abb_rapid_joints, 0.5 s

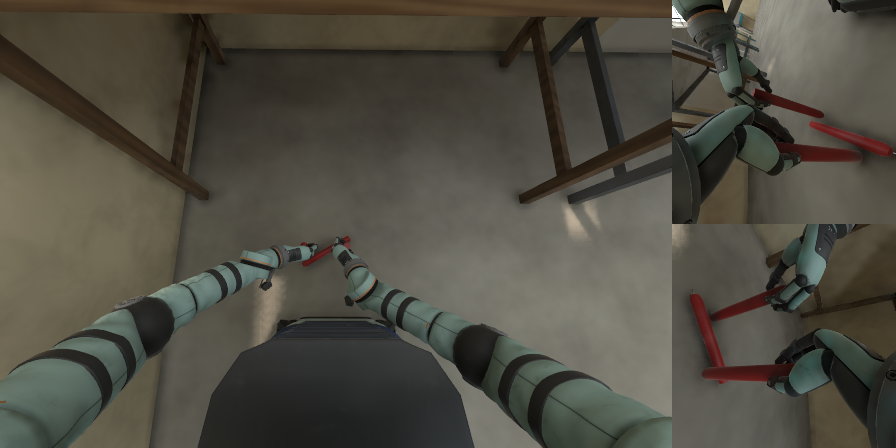R joints 38 7 -57 46 -64 -33 83, 442 -30 187, 38 -23 -90, 66 75 9, 16, tips 13 26 104, 18 54 105, 3 55 105. L joints 44 22 -63 43 -18 16 2, 443 97 172, 37 -5 -93, -9 99 -9, 14, tips 13 -25 104, 18 -49 104, 4 -53 105. Torso joints 5. Base. Head 0 46. Camera 325 0 1014, 23 0 -97, 0 -100 0
T_ROB_R: MoveAbsJ [38.5,6.7,-56.9,45.5,-63.7,-33.3,82.9], vmax, fine, tool0;
T_ROB_R: g_MoveTo 16.0;
T_ROB_R: Set_thumb [13.0,25.7,104.3];
T_ROB_R: Set_index [18.0,54.1,104.8];
T_ROB_R: Set_middle [3.1,54.6,105.2];
T_ROB_L: MoveAbsJ [44.4,21.7,-62.8,43.0,-17.7,16.4,2.3], vmax, fine, tool0;
T_ROB_L: g_MoveTo 14.1;
T_ROB_L: Set_thumb [13.1,-24.5,103.7];
T_ROB_L: Set_index [17.8,-49.2,104.4];
T_ROB_L: Set_middle [4.2,-53.2,105.2];
Set_torso [5.1];
Set_base [0.0,0.0,0.0];
Set_head [0.0,45.8];

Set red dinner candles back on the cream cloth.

T_ROB_R: MoveAbsJ [40.4,4.8,-58.5,39.2,-68.8,-33.0,90.5], vmax, fine, tool0;
T_ROB_R: g_MoveTo 1.1;
T_ROB_R: Set_thumb [13.5,39.7,99.8];
T_ROB_R: Set_index [17.0,44.1,101.3];
T_ROB_R: Set_middle [4.1,48.1,102.2];
T_ROB_L: MoveAbsJ [44.8,21.7,-63.3,42.3,-17.6,17.3,2.6], vmax, fine, tool0;
T_ROB_L: g_MoveTo 0.3;
T_ROB_L: Set_thumb [14.6,-43.2,96.8];
T_ROB_L: Set_index [16.9,-42.8,102.5];
T_ROB_L: Set_middle [4.4,-41.4,100.0];
Set_base [-0.2,0.0,0.0];
